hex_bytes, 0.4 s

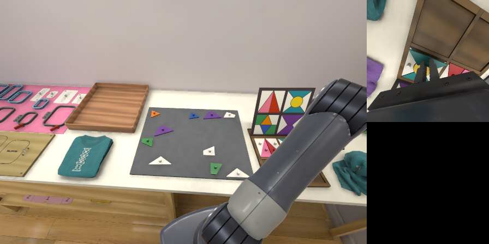R 535 639 428, 1 100 0, -77 1 -64, 10. Base. Camera 690, 0 73 69, 100 0 0

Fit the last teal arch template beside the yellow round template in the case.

80B7FB8727F57FB805FFF800800800
